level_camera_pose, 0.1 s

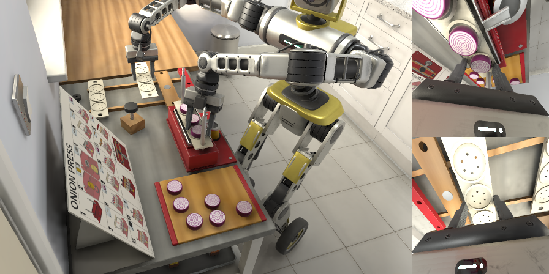R -195 718 1122, 0 100 0, -95 0 -32, 57. L 21 692 795, -12 94 -32, 93 0 -36, 58. Base. Camera 801, 4 67 74, 100 -6 0
R451680530500600500405500468057 L505673449488594468593500464058 B500500500

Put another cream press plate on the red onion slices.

R453675526500600500405500468052 L506668449488594468594500465058
